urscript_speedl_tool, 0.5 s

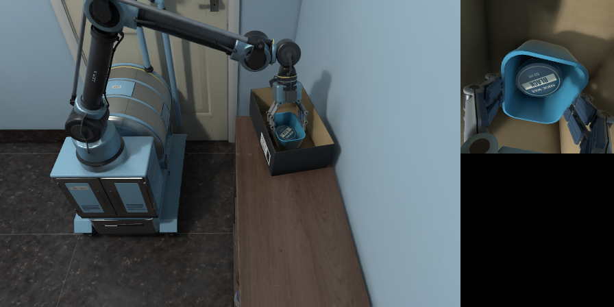R 198 802 822, 8 92 -38, 98 0 20, 93. Camera 858, 0 75 66, 100 0 0

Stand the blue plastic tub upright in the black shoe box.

speedl(in_tool([-0.003, 0.000, -0.007, 0.01, 0.00, -0.01]), a=5)
rq_move(30)
